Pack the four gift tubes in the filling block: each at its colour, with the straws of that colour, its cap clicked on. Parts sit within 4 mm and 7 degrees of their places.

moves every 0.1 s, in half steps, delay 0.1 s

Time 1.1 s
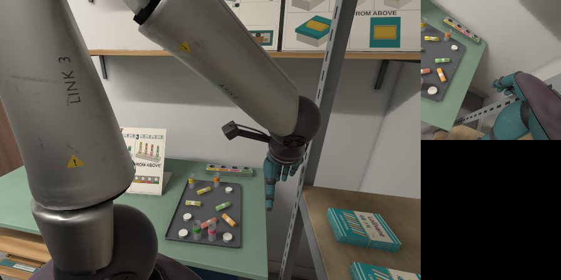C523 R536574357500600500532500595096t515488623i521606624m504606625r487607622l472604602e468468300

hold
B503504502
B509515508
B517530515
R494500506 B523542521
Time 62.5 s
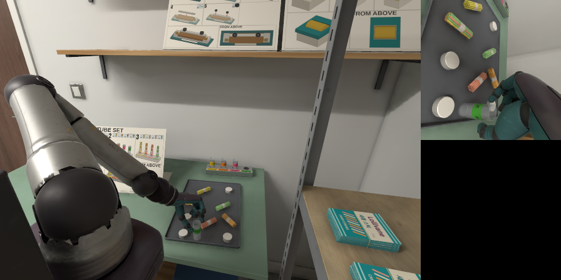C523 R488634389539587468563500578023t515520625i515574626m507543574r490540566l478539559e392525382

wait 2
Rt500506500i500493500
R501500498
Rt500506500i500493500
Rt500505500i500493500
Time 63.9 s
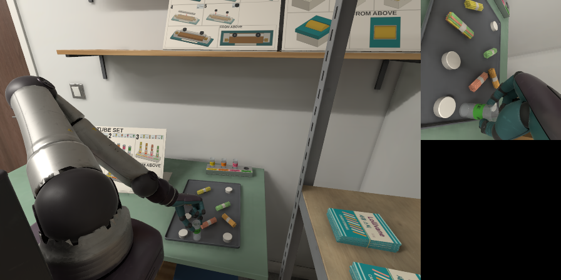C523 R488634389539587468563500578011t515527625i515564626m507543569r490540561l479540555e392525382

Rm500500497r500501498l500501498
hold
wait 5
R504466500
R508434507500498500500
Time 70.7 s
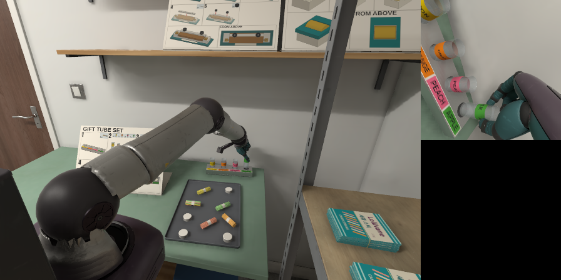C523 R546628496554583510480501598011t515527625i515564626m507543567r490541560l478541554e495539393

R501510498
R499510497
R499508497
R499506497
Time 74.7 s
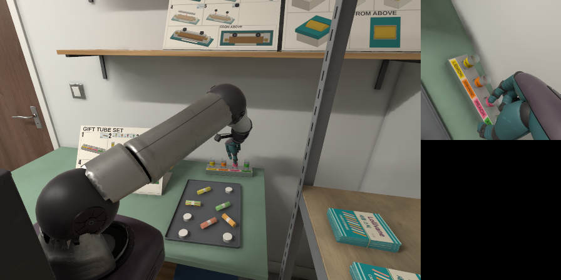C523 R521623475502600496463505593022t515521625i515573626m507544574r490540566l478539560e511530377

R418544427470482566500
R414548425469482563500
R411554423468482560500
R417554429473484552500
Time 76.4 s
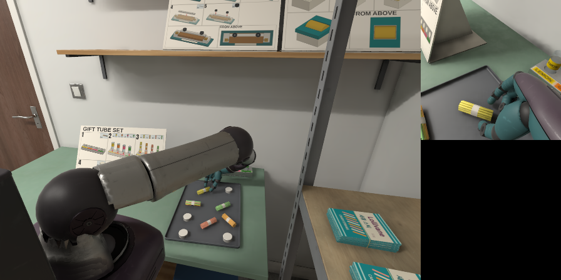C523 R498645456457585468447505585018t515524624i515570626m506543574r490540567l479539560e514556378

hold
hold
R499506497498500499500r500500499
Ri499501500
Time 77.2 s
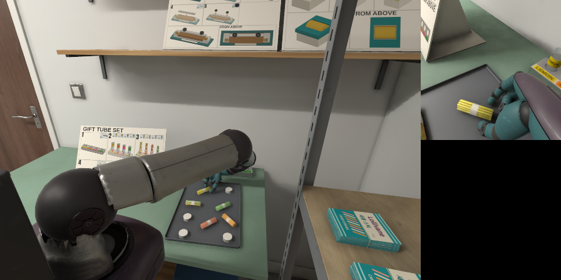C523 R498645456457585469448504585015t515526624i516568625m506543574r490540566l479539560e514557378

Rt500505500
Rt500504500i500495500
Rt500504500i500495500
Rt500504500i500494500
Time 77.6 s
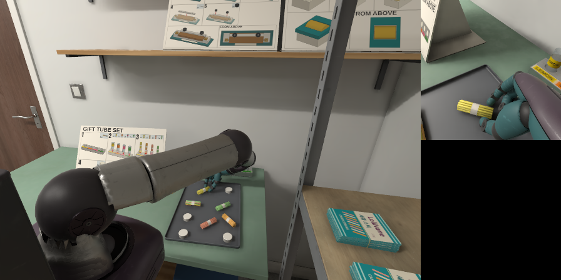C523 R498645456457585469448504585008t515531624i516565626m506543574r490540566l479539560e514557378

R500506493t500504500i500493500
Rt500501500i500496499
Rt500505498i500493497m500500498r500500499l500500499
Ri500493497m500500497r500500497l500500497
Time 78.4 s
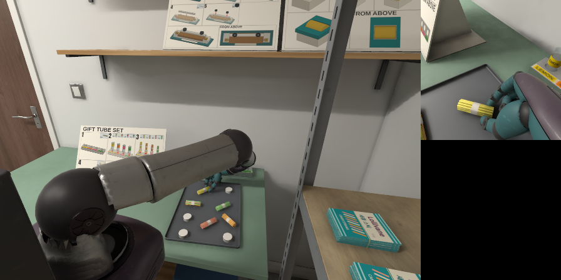C523 R498646456457585469448504585006t515532624i516562625m507544570r490540562l479539556e515557378

hold
Rm500500498r500501498l500501498
R500500496
R500474500505502496500
R499446509511504490500
R500422528527510479500i501495499r500501500
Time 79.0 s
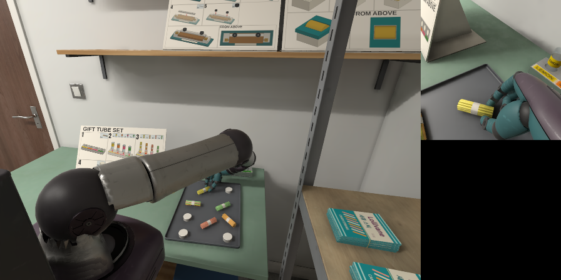C523 R498644456457585470448504586006t515532624i515562625m507544567r490541559l478541553e516553376

R499420541540514465500t501505499i500496500l501500501
R498430550549516457500m500500501r500501501
R497438552551514454500
R496446553549512450500i501495498
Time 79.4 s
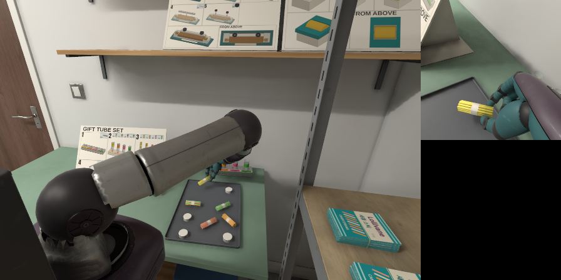C523 R499631466477597497455492589006t515533624i515563626m507544567r490542560l479541554e518537369

R496450553546510446500
R493454554541508443500
R493456554536508440500t501506498i501495499
R492458556531508437500t501507498m500500499
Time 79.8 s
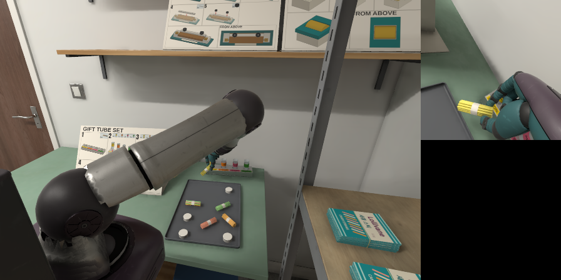C523 R499624475505598519456485589006t515532624i516562625m507544568r490542560l479541554e514525370

R493458559526510434500r500500499
R492458560521512434500i501494499l500500499
R495458562517516433500e296432606
R498458569512518433500e278466604
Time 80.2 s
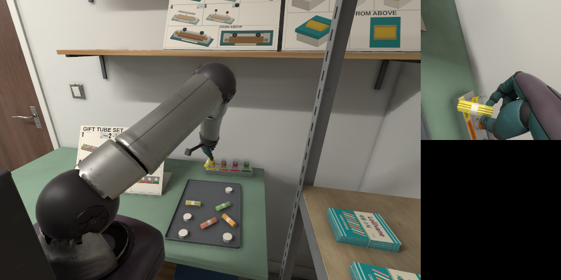C523 R499617486545583532457489589005t515533624i516562626m507544567r490542559l479541554e490512384

R501462575510522433500e272506599
R498482569507520441500e297542585
R496510553507518453500
R496520533504512470500
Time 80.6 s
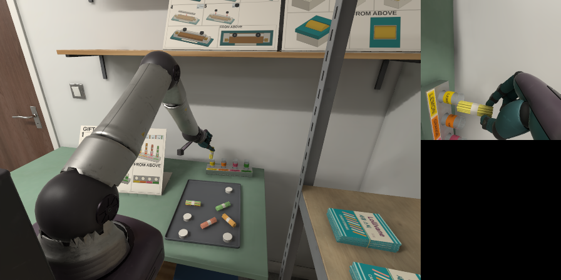C523 R501613498573562528465499594005t515533624i516562626m507544567r490542559l479541553e457515399

R498518515
R500506504501502494500t501505499i500495498m500500499
Rm499500500l500500501
Rm500500501r499500501
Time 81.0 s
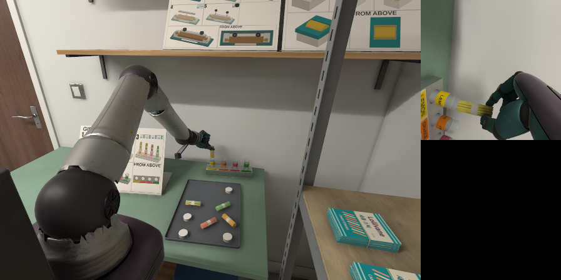C523 R501615500578556527468500595006t515532624i516562625m507544566r490542559l479541554e450520402

Ri500496499m500500501
hold
hold
R504500498
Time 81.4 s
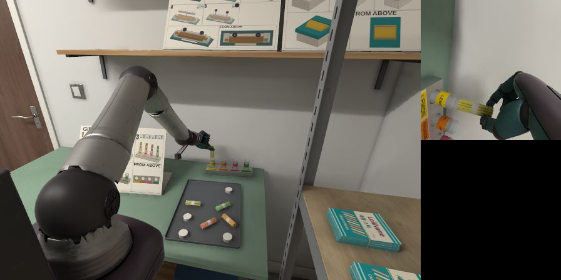C523 R500615500578556527467500595005t515533624i515562625m507544567r490542560l478541554e450520402

hold
hold
R502498497
hold
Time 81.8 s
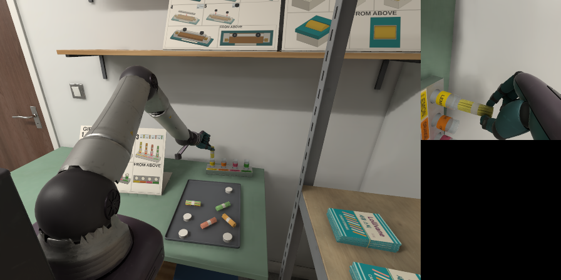C523 R501615500578556527467500595005t515533624i515562625m507544567r490542560l478541554e450520402

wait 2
R504502498503500502500
R505506496506500506500
R505508496
R504508498
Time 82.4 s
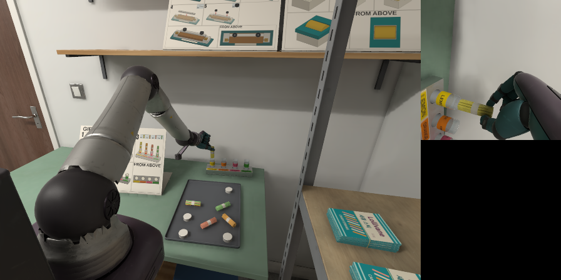C523 R501616500577557528468498595005t515533624i515562625m507544567r490542560l478541554e453520402

R501506498
R501506498
R501504498
R502504497
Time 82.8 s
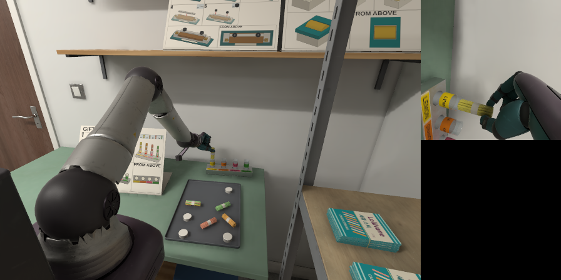C523 R501618500577557528468497595005t515533624i515562625m507544567r490542560l478541554e454521402

hold
hold
hold
R501512498
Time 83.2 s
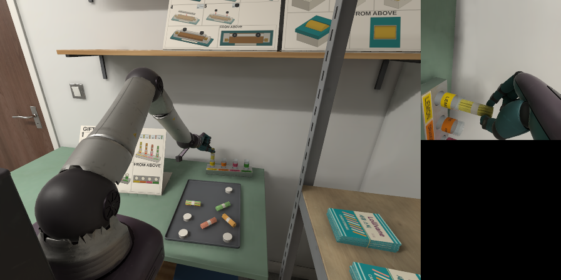C523 R501618500577557528468497595005t515533624i515562625m507544567r490542560l478541554e454521402

R501526498
R501540498t500505499m500500501
R501544498
R499540497
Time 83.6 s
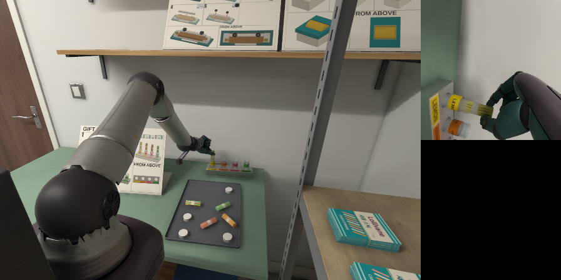C523 R501624500577557528468497595005t515533624i515562625m507544568r490542560l478541554e454526404

R500534496
hold
R502508497
hold
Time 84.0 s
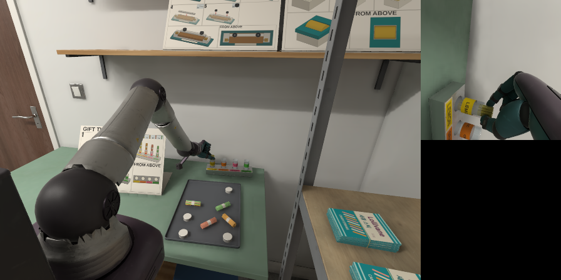C523 R501628500577557528468497595005t515533624i515562625m507544568r490542560l478541554e455529405

hold
Rt500503499i501498499
Rt499500500i500499500
Rt500498500i500502500
Rt500496500i499504500
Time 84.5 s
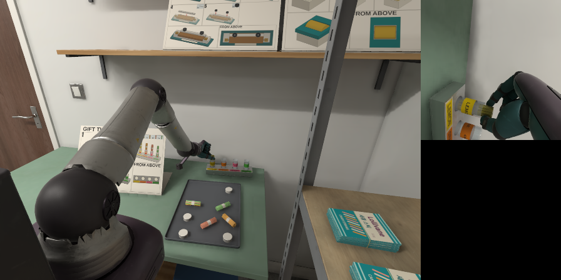C523 R501628500577557528468497595007t514531625i515563626m507544568r490542560l478541554e455529405

Rt501491500i500508500m500500501r500499502l500499501
Rt501493500i500506500m500499503r500500502l501499503
Rt500496500i500503500m500499504r500500503l501498503
Rr500500502l501499503
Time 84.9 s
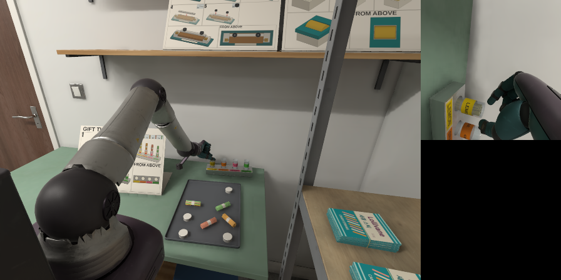C523 R501628500577557528468497595018t515524625i515570626m507543570r490541562l479540556e455529405

Rm500500502r500500502l500500502
Rm500501502r500500502
Rl500500501
Rr500499501
Rr500499501
R501494498
R501478494
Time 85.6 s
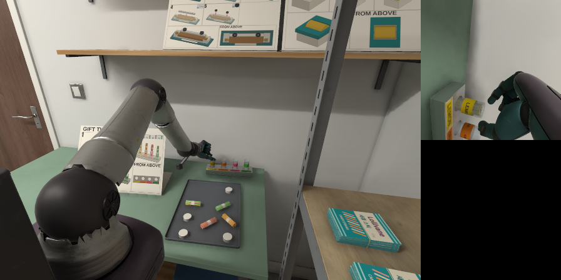C523 R501628500577557528468497595018t515524625i515570626m507544574r490540566l478539559e455529405

R502454489499500502500
R502442457493502512500
R504454412483506525500
R507476371470508538500
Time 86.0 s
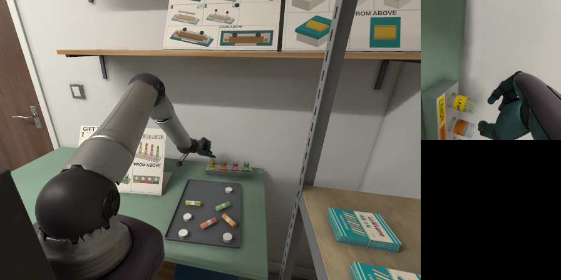C523 R501622496575560527468498595018t515524625i515570626m507544574r490540566l478539559e456519401

R508500355463508546500
R511514355458506550500
R511522357457502551500
R512524360460496555500
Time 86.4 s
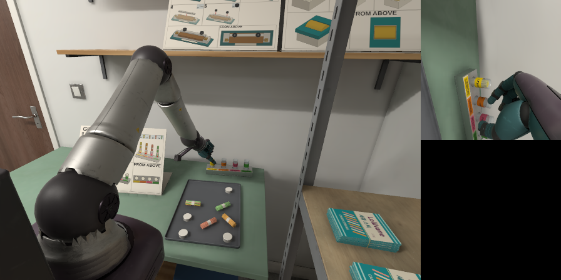C523 R502622472558581510471510595018t515524625i515570626m507544574r490540566l478539559e468504390

R512524360460492558500e630478420
R512524360466488561500e633494415
R512522360469486563500e629510414
R510524356475484564500e631524411
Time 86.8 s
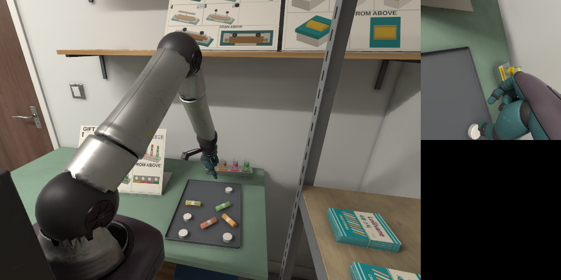C523 R503627449529595492462519590018t515524625i515570626m507544574r490540566l478539559e490502376

R512526353479484566500e625538409
R510528352484486565500e613548414
R511532355486490562500
R507532371491494550500
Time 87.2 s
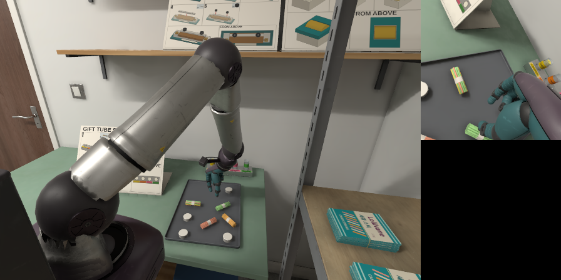C523 R503632424495598481448513584018t515524625i515570626m507544574r490540566l478539559e509508361

R504534400492496537500
R503528434495498523500
R500518465
hold
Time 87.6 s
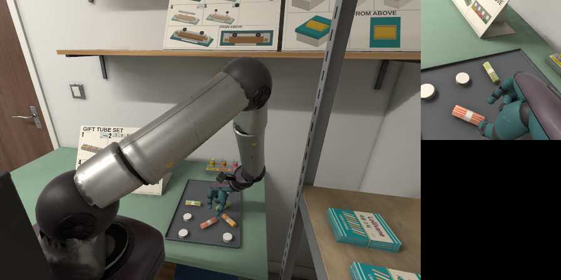C523 R504637408475594477444505583018t515524625i515570626m507544574r490540566l478539559e517514354

hold
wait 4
R497500501
hold
hold
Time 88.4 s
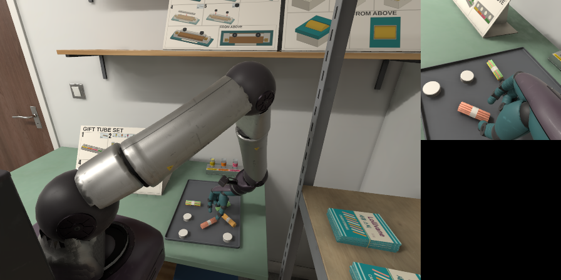C523 R504638407474594477444505583018t515524625i515570626m507544574r490540566l478539559e517515354

R497512501500498500500
R496524502
R496536502
R497538501
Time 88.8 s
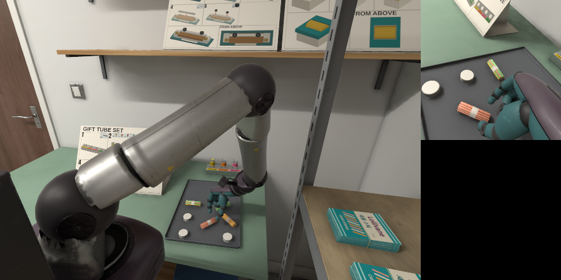C523 R503640407474594477443505582018t515524625i515570626m507544574r490540566l478539559e518518355

R498534499
R499526497501500498500
hold
hold
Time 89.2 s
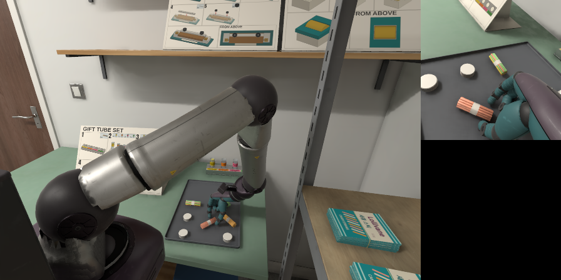C523 R503645408474594477443505582018t515524625i515570625m507544574r490540566l478539559e520521356

R499506497
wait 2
Ri499501500
Rt500506500i499497500
hold
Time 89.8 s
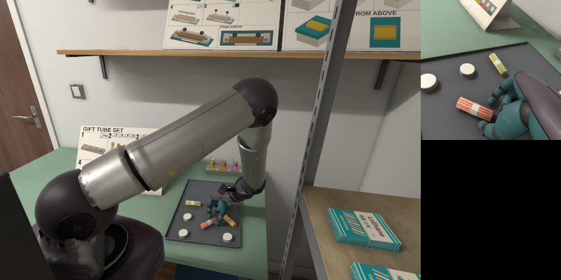C523 R503645408474594477443504582014t515527625i515568625m507544574r490540566l478539559e520522356

Rt500506500
Rt500505500i500496500
Rt500504500
Rt500505500i500496500
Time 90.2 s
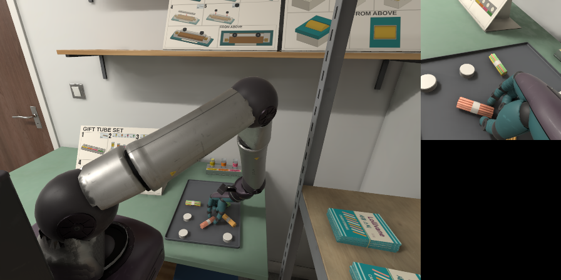C523 R503645408474594477443504582008t515532625i515567625m507544574r490540566l478539559e520522356

Rt500505500i500495500
Rt500501500i500499500
Rt500504498i500495498m499500499r500500499
Rt500505498i500494498m500500497r500500497l501500497
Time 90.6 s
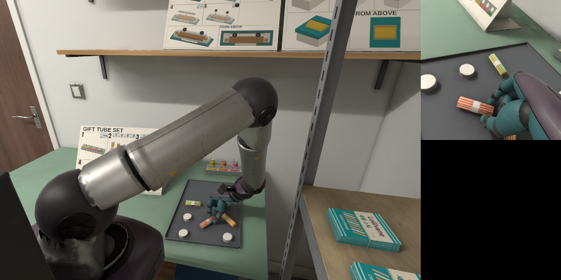C523 R503645408474594477443504582006t515534625i516567626m506544574r490540566l478539559e520522356

Ri500493498
Ri500494499m500500497r500500497
Rm500500497r500500497l500501498
Rm500500497
